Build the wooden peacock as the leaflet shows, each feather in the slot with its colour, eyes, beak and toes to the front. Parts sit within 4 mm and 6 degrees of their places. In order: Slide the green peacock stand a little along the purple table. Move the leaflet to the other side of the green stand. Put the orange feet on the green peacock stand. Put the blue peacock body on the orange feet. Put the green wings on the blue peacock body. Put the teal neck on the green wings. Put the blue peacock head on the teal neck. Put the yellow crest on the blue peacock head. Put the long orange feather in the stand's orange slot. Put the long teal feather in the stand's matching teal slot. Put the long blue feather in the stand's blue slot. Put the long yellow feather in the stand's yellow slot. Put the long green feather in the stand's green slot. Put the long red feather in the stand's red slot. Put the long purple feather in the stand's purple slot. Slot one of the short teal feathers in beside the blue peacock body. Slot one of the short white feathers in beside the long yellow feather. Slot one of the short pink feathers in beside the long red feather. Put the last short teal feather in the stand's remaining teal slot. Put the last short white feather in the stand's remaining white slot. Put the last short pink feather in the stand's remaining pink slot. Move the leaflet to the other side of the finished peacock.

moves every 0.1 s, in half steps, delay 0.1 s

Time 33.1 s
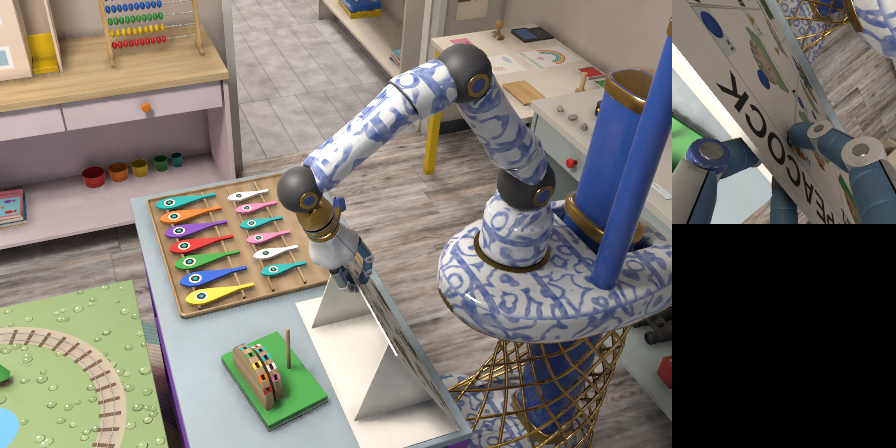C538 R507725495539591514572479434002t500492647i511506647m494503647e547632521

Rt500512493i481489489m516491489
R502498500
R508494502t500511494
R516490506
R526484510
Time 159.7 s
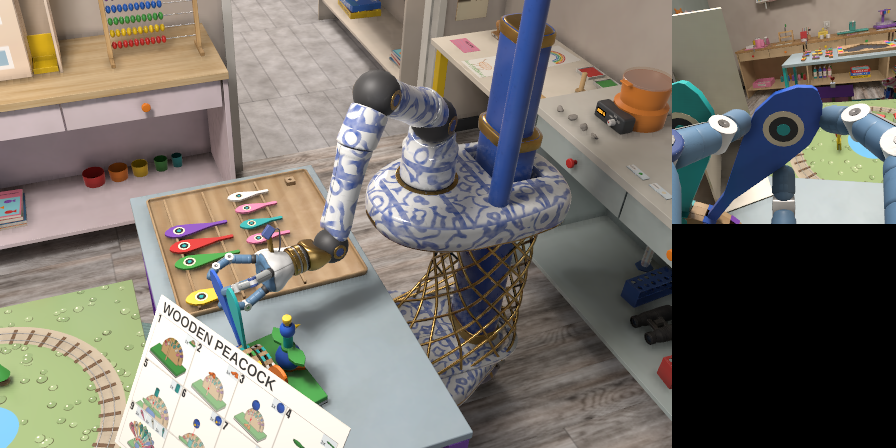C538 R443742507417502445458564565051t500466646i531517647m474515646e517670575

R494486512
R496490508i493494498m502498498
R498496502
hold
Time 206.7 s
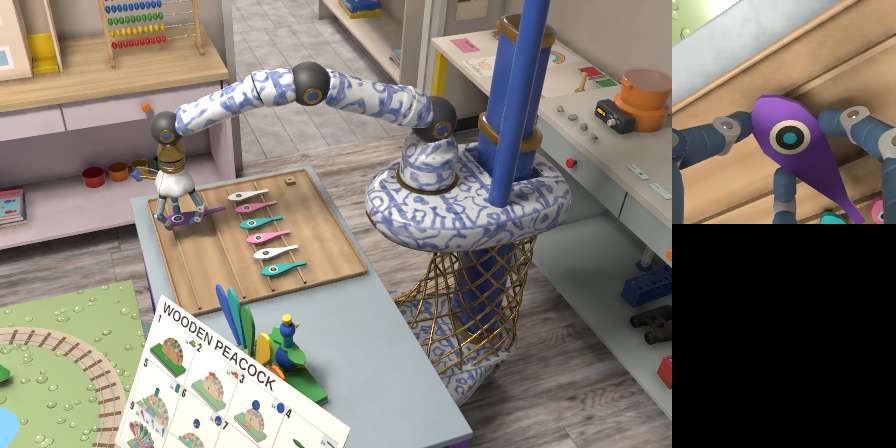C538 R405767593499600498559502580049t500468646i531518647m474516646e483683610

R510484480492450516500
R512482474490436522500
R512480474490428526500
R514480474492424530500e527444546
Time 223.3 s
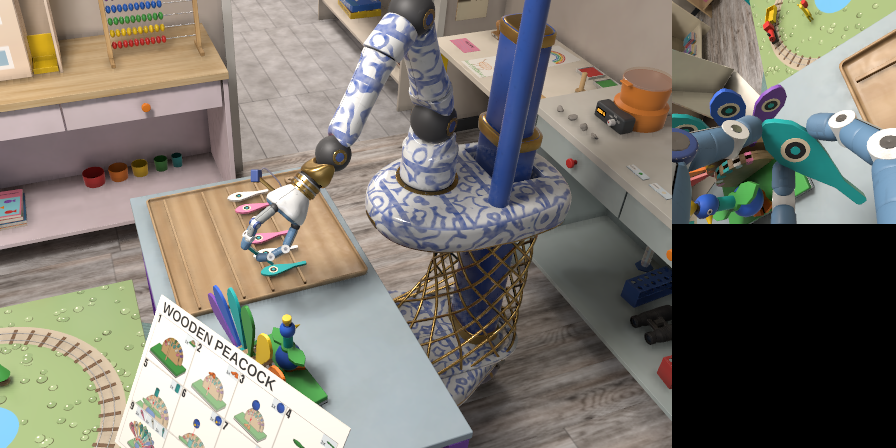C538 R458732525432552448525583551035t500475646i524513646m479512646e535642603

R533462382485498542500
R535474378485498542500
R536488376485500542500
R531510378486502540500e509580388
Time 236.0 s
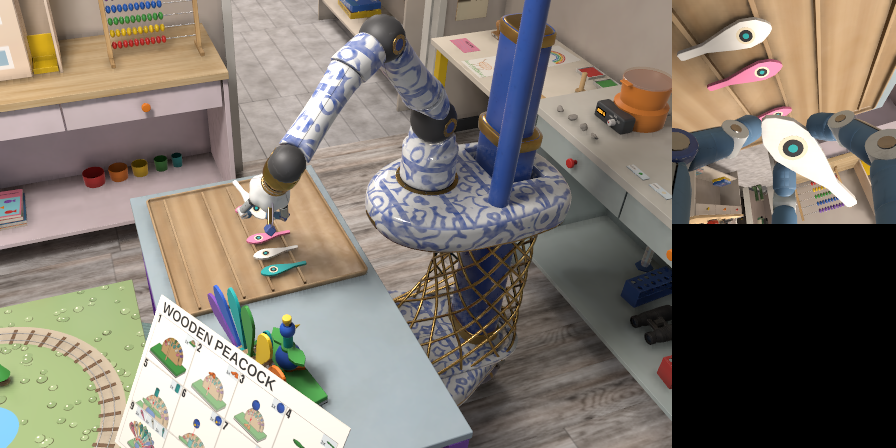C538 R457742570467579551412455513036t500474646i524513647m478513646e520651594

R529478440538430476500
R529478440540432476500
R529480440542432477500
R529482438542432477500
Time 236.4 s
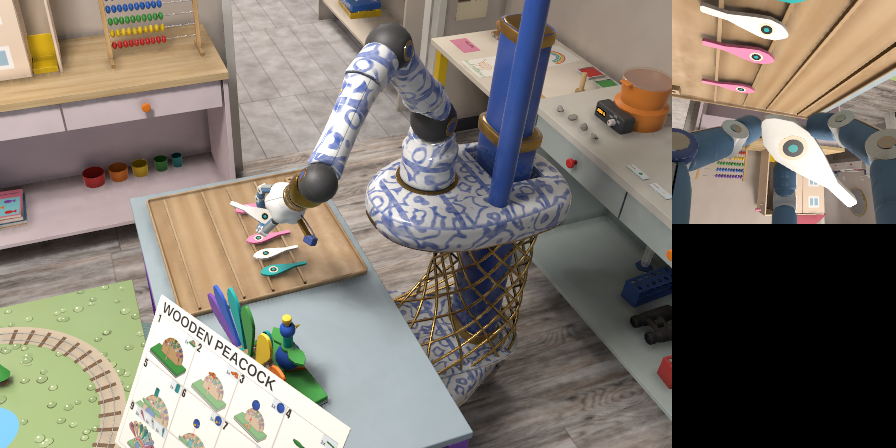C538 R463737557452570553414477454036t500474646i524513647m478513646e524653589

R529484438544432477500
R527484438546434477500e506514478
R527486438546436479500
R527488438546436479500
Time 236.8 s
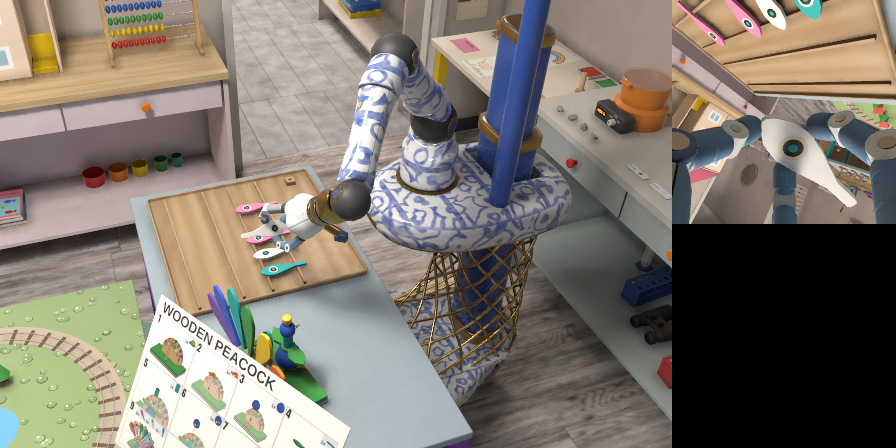C538 R469733544438563548448512416036t500474646i524513647m478513646e526656583

R529490436548434481500
R527492434550434485500
R527494432552434487500
R527496430552434489500
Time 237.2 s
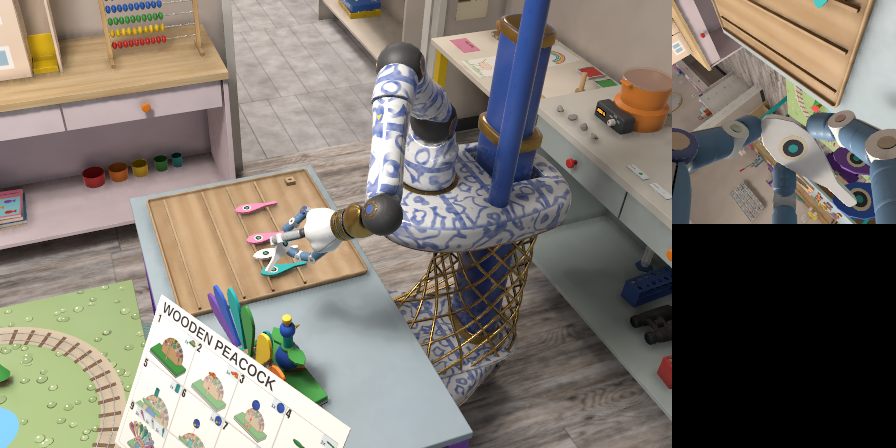C538 R475731529425555535496550414036t500474646i524513647m478513646e529659578

R525496430552436493500
R521498430554436497500
R521500428554436499500
R521502428554436503500
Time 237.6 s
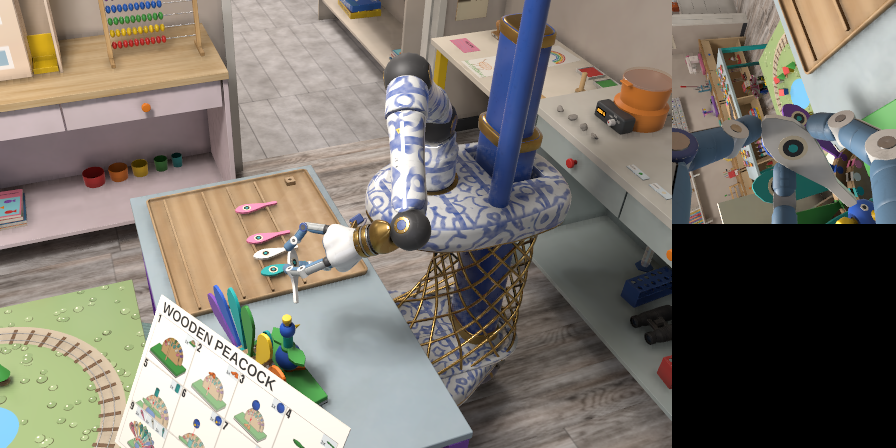C538 R480731512414548517534579449036t500474646i524513647m478513646e533662574

R517506426554436509500i490496496m505499498
R515508426554438515500
R511510426556440519500
R509512424556442525500e504524478
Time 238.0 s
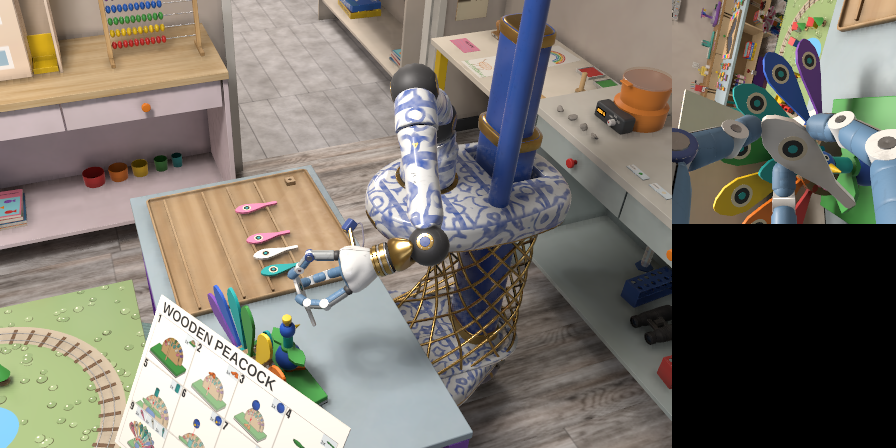C538 R483732495407537493537593504036t500474646i523514647m478513646e536666569

R505514424554444531500
R499518424554446537500
R493520426552448541500
R487522428549454547500
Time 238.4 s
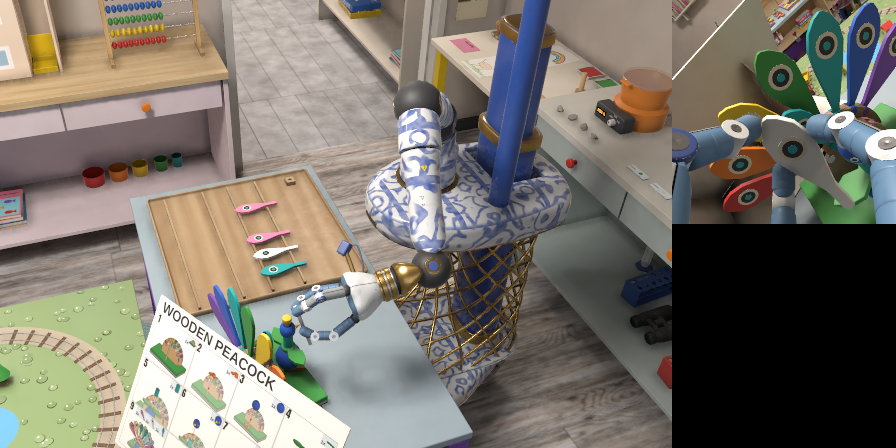C538 R483735478408521467502587550036t500474646i523514647m477513646e537673563

R481524434545460551500
R481526446537468546500
R480524462528476538500
R484520482516484524500
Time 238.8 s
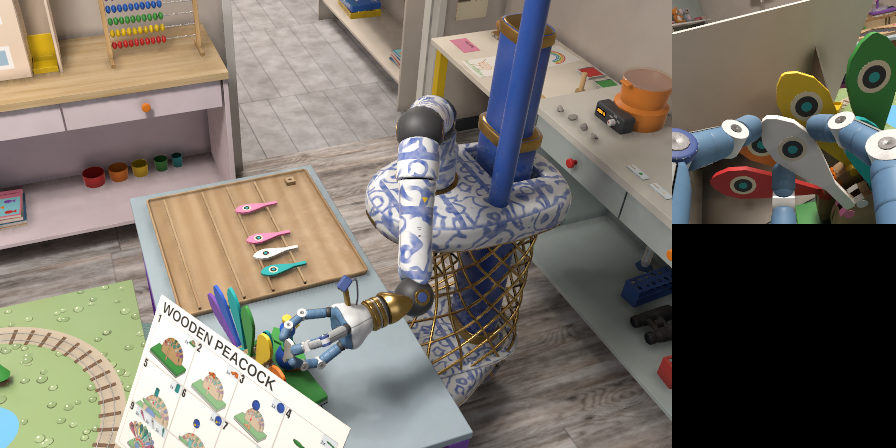C538 R479740465414503449462562568036t500474646i523514647m477513646e538684557

R488516496508492512500
R492510504
R496506504
hold
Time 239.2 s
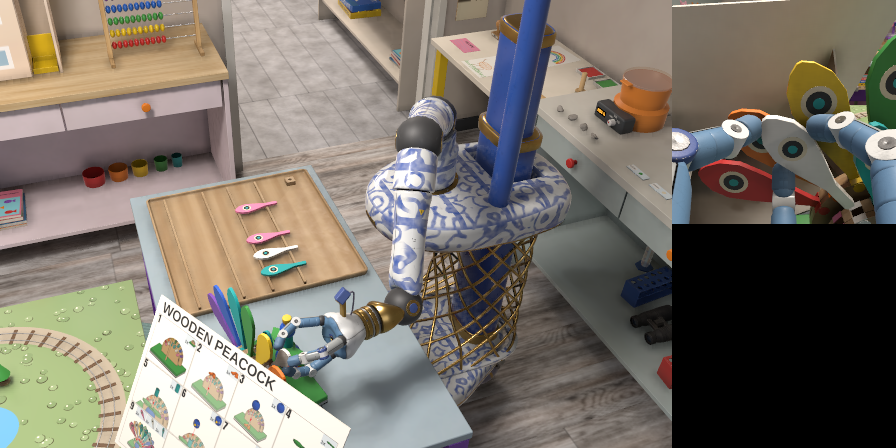C538 R478743464416500446456558569036t500474646i523514647m477513646e538686556

R498502502
hold
hold
R498502502
R496506504
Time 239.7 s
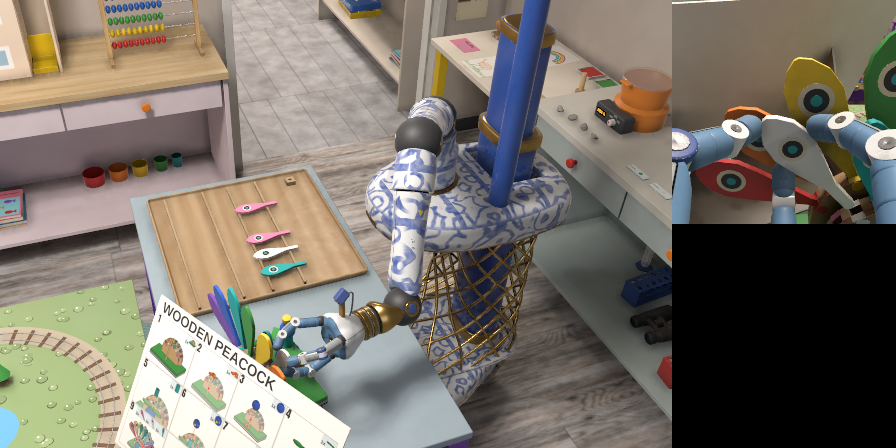C538 R478743465416500446456558569036t500474646i523514647m477513646e538686556

R496508506
R498508506
R498508506
R496508504
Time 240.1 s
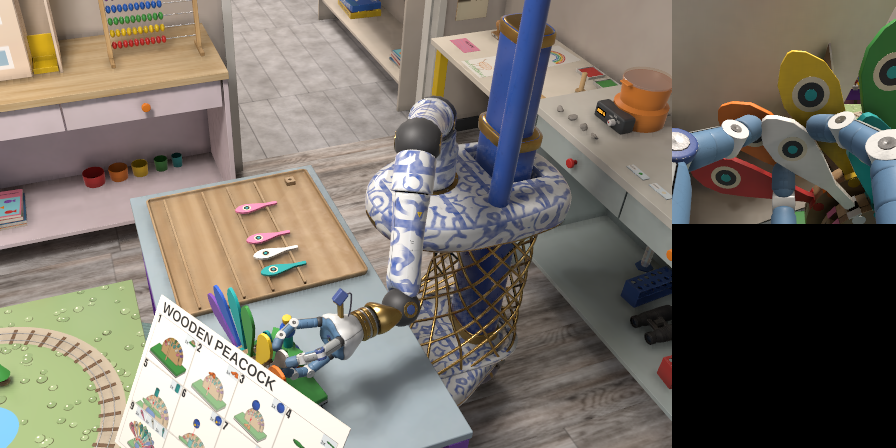C538 R477745466416500446456558569036t500474646i523514647m477513646e537687556

R496508504i492495497e490504502
R498508506
R496506506
R498504504
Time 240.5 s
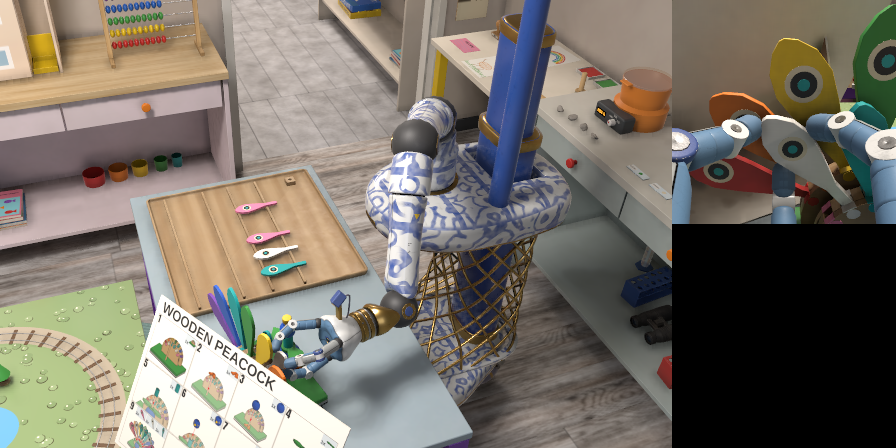C538 R476747467416500446456558569036t500474646i523513647m477513646e536688556

hold
R500500500
hold
hold
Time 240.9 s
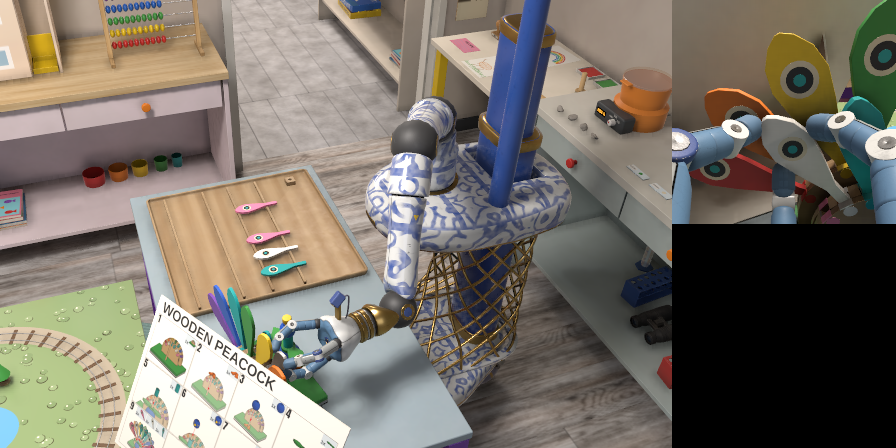C538 R476747467416500446456558569036t500474646i523513647m477513646e536688556

Rt500502499i494496498m505500499
Rt500501500i498499500m502500500
Rt500499500i501500500m499500500
Rt500499500i501501500m499501500
Rt500498500i501501500m498501500
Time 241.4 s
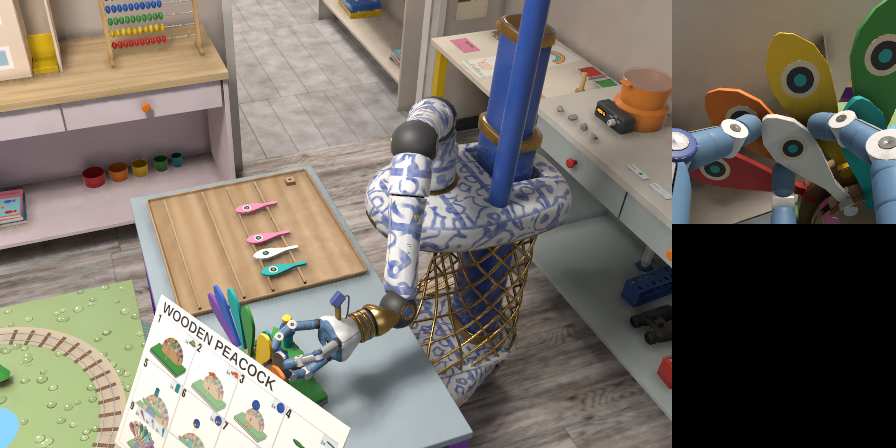C538 R476747467416500446456558569039t500473646i525514647m476513647e536688556

Rt500497500i502501500m498502500
hold
hold
R500498500500502498500i501501499m499501500
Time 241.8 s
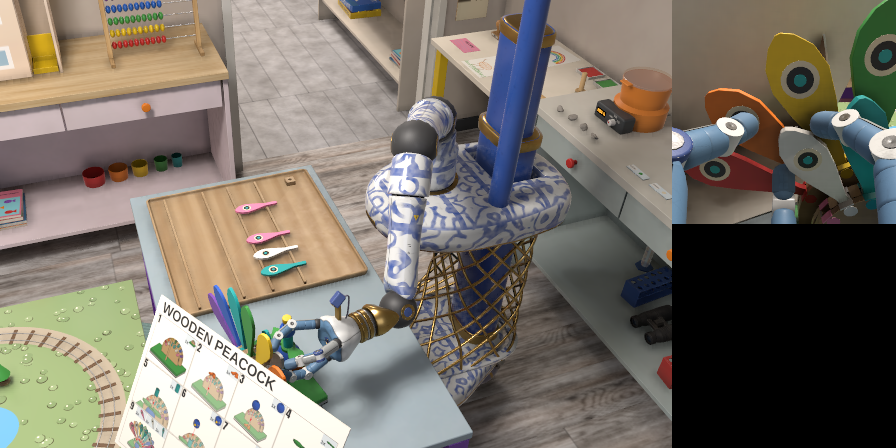C538 R476747467416500446456558569044t500470646i526515647m474515647e536688556

R504496500506512492500t500499500
R510492500510524484500
R514488502514532478500
R512482506514534478500
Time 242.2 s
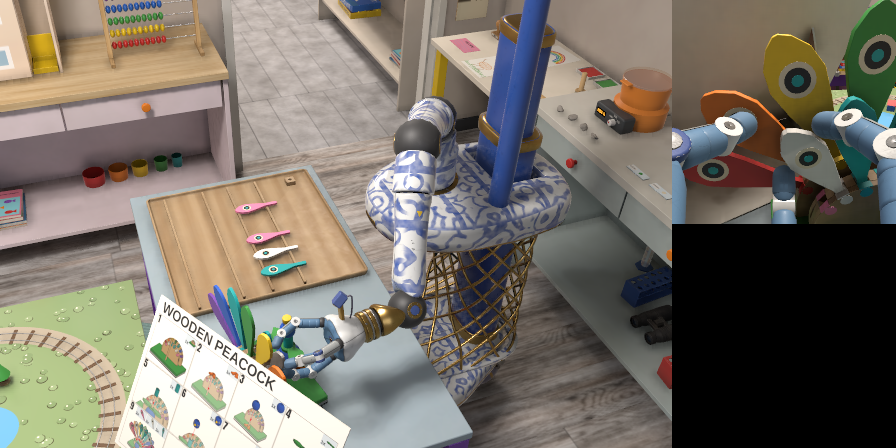C538 R478746467409512460474557578045t500470646i527516647m474515647e538687556

R508482508512530480500
R504486508510524484500
R500496510506514490500
R496506512
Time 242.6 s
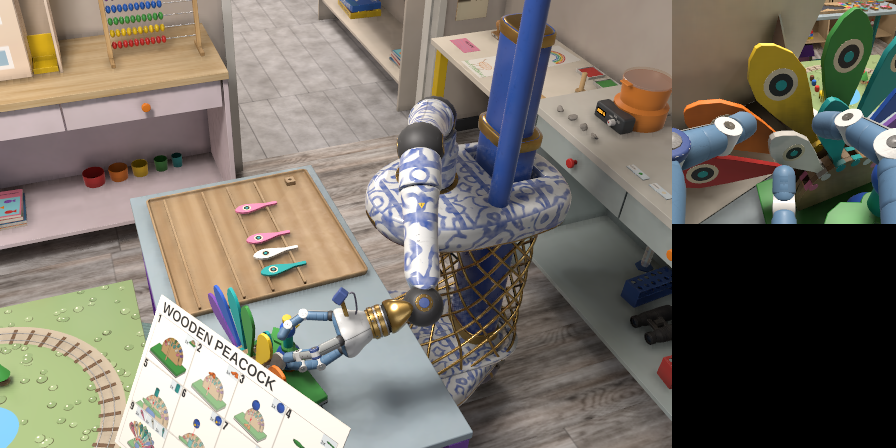C538 R479744470406526478494552585046t500469646i527516646m474515647e539689555

R492510512
R492510510
R494508508
R496506506
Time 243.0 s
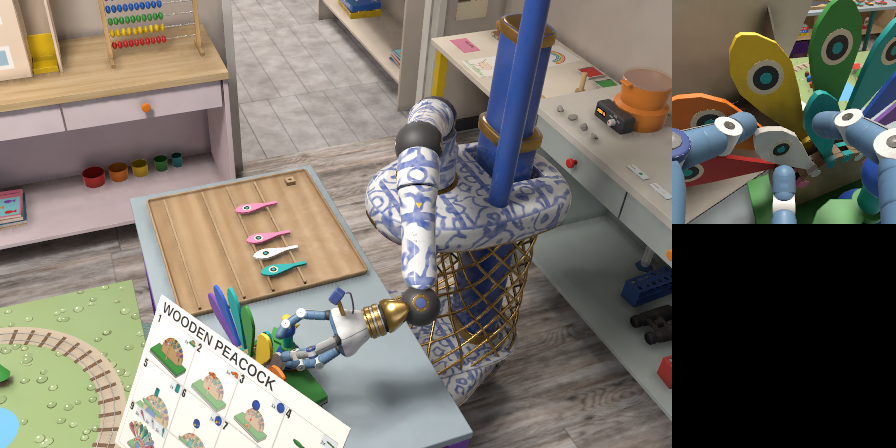C538 R477746472406526478495552585046t500469646i527516646m474515647e538688556

R498502504
hold
hold
hold
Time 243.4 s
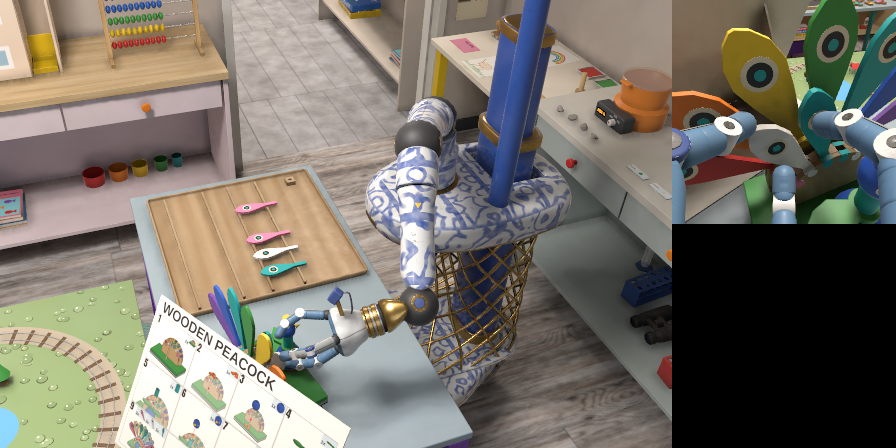C538 R477747472406526478495552585046t500469646i527516646m474515647e538688556

R504496500
R512490504498502500500
R522480512488510498500
R528472520476518498500
R532468534460528498500
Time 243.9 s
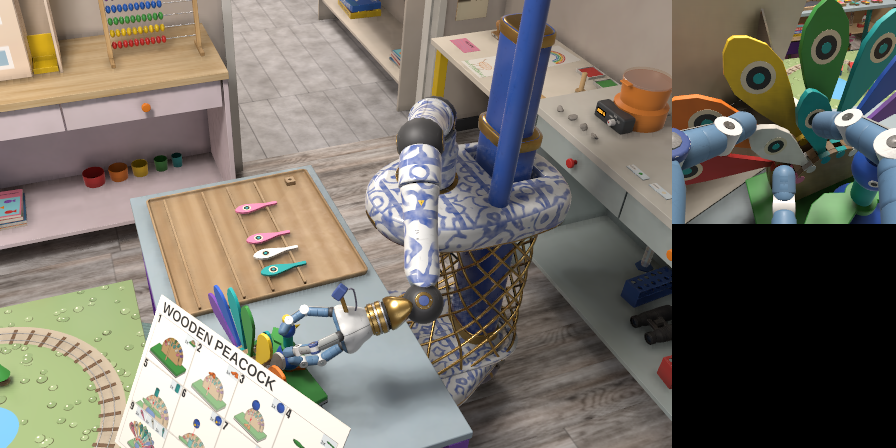C538 R480743474405526481499558582046t500469646i527516646m474515647e540685556

R531464546446536497500e512484504
R523468556438542499500
R513476562432544503500i500499500
R505482566430544509500
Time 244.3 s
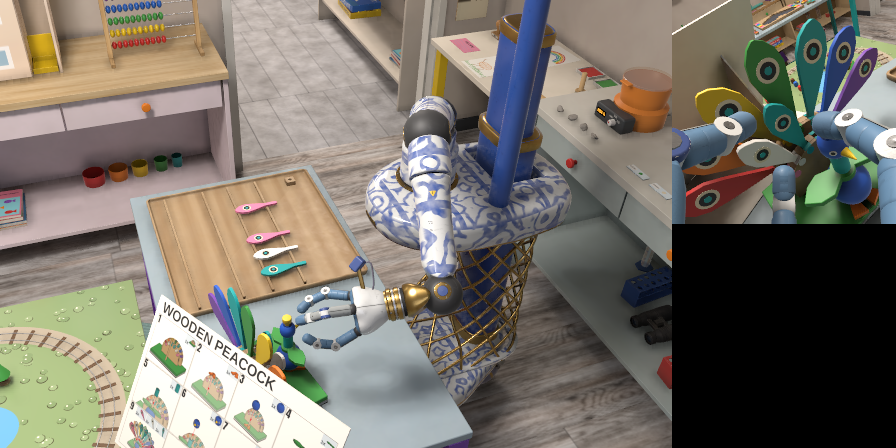C538 R486737485403522497518585549046t500469646i527516646m474515647e542681557

R497490570430542511500
R489496570430542513500
R483500570430542515500
R477506570430542513500
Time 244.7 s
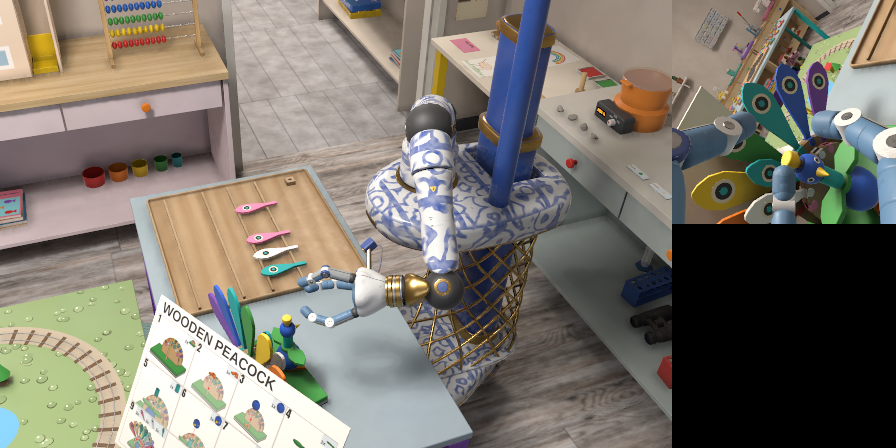C538 R485735501403518517517598492046t500469646i527515646m474515647e542679559

R473508570430544511500
R471510568430546511500e466492514
R469512566432546511500
R467512566434548513500
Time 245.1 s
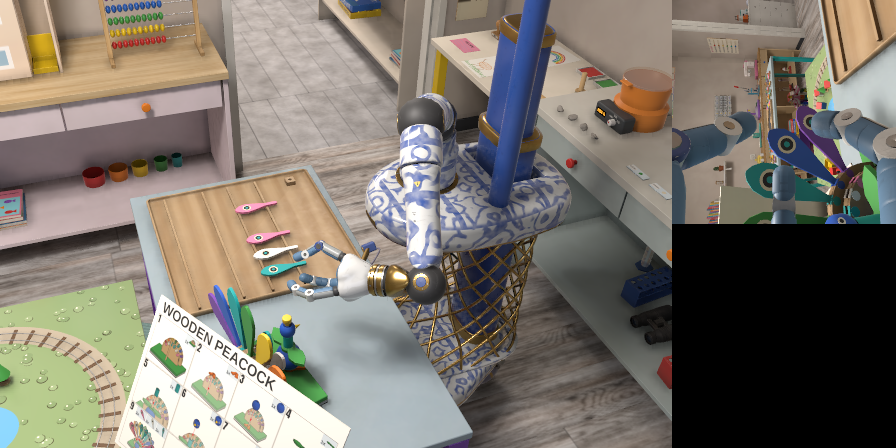C538 R480737516410524537497581441045t500469646i527515646m474515647e535677562

R469514564436548517500
R467516560436548519500
R467516560438550521500
R467516560440550523500
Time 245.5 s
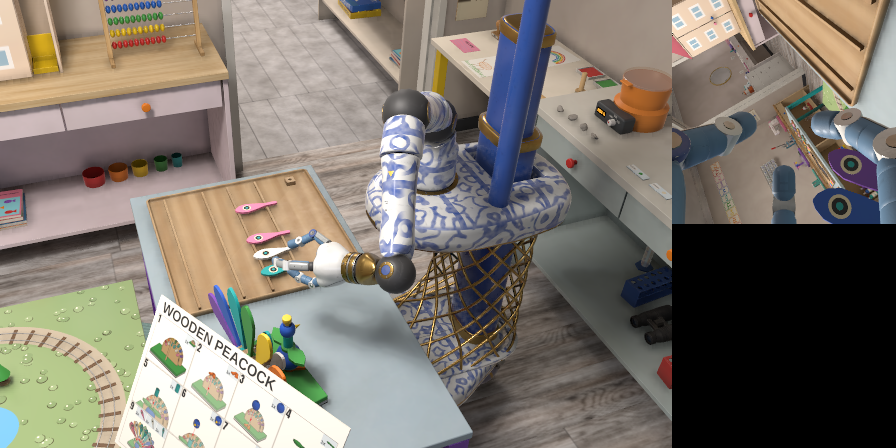C538 R473740530423536553462541417045t500469646i527515646m474515647e529674565

R467516558440550525500
R467516556442552527500
R467518556444554527500
R469518554446554527500
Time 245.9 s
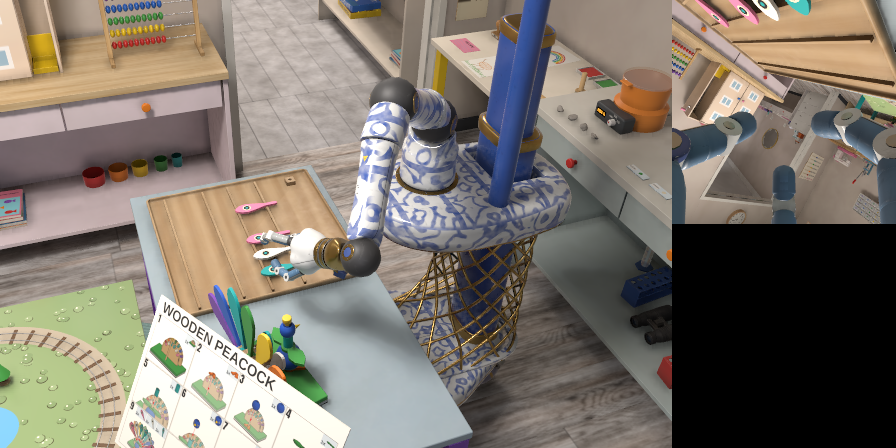C538 R466745543438548562427495431045t500469646i527515646m474515647e523671571

R469516556446556529500
R471516554448556527500
R471516554450558527500
R473516554452560527500e474478540
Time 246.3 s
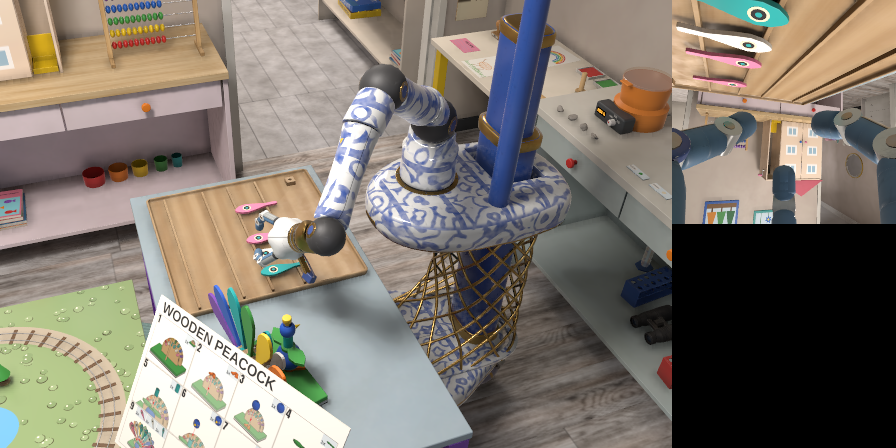C538 R461749553451560564413461470045t500469646i527515646m474515647e520667576

R473516556454562525500
R473516556454562523500
R475516554456564521500
R475514556460568520500
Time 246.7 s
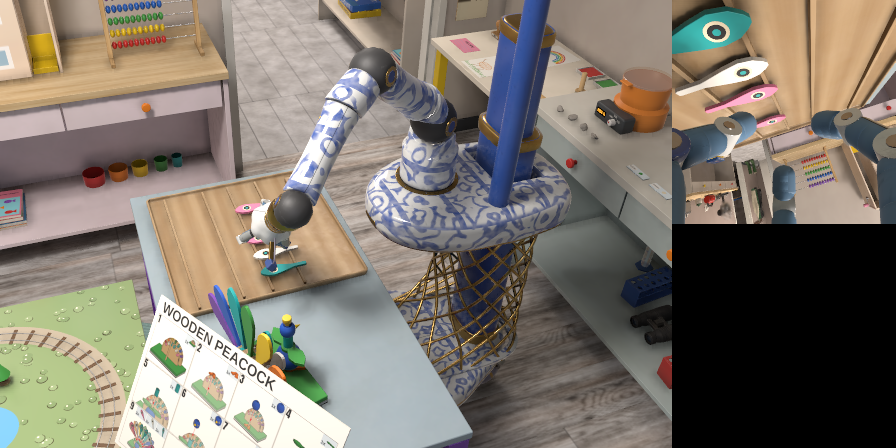C538 R455753567470576558425443535045t500469646i527515646m474515647e514661587

R475516558460570518500
R477518558462570516500
R479516562466572514500
R479518566466572514500
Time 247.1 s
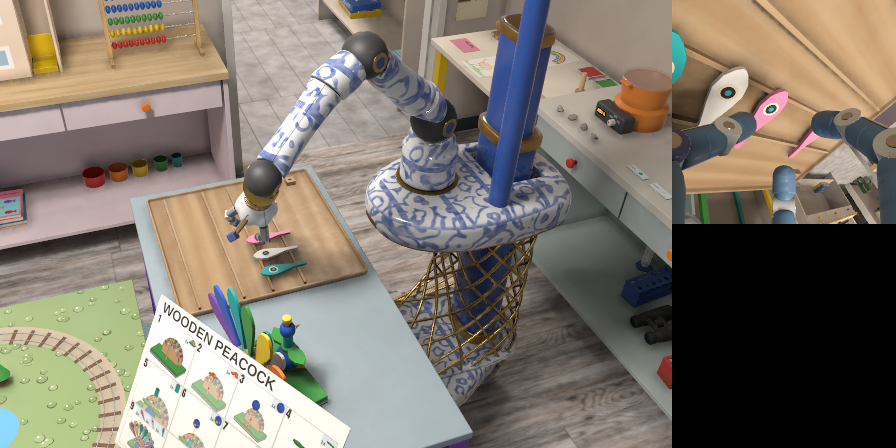C538 R450757579487588545465453581045t500469646i527515646m474515647e509658596

R481520568468572516500
R481518574470572518500
R483520578470572518500
R483522584470574516500e489484560
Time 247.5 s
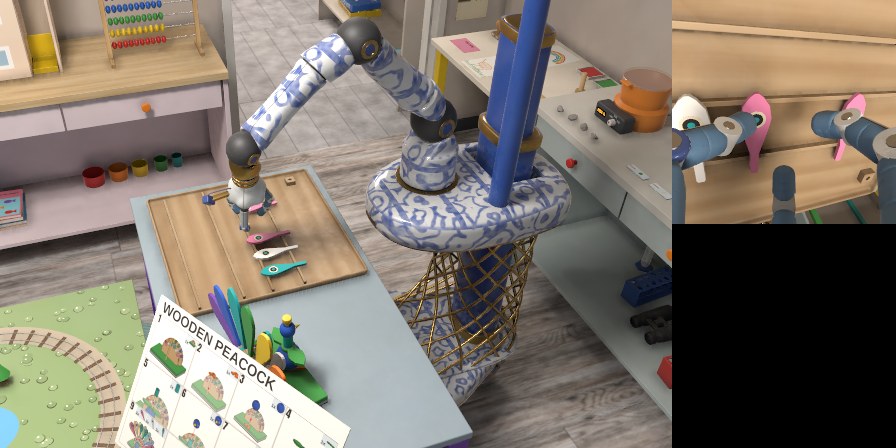C538 R446762594496596527520474594045t500469646i527515646m474515647e508654607

R483524586470574512500
R483524584472568508500
R485524578474560504500
R489518560482544500500
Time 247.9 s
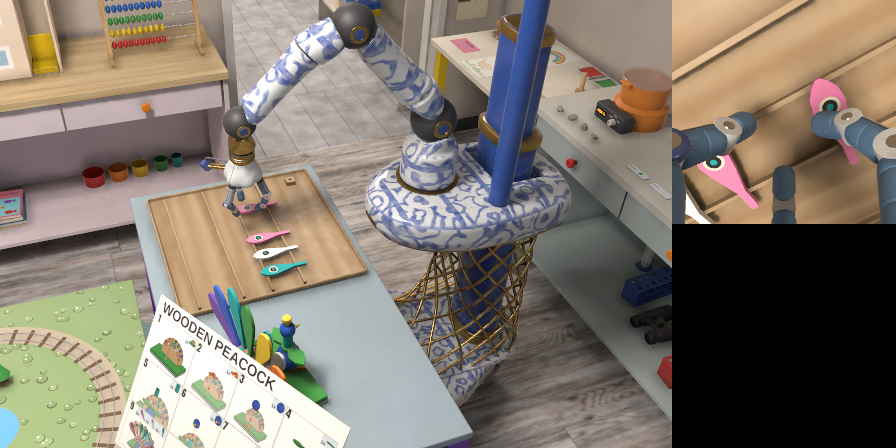C538 R442767611498600507568496573045t500469646i527515646m474515647e504653620

R492512540488528500500
R496504518494514500500
hold
R500500500
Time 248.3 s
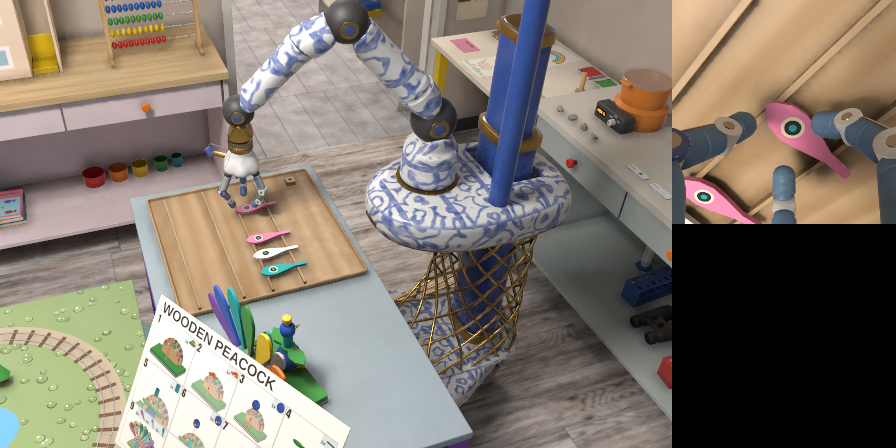C538 R440770618499600499581501558045t500469646i527515646m474515647e502653623

hold
Rt500499500i501501500m499501500
R500506500
R500516500
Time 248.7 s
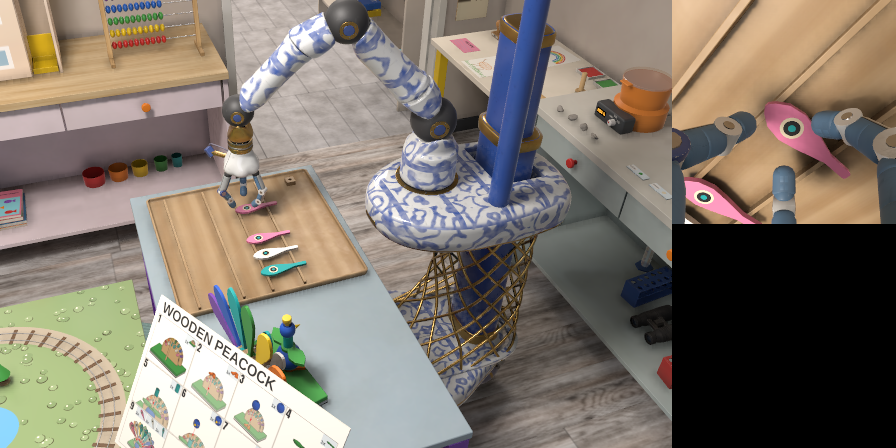C538 R440770618499600499581501559047t500469646i528516647m473516647e502654623

R500526500
R502532500
R500526500
R500518500
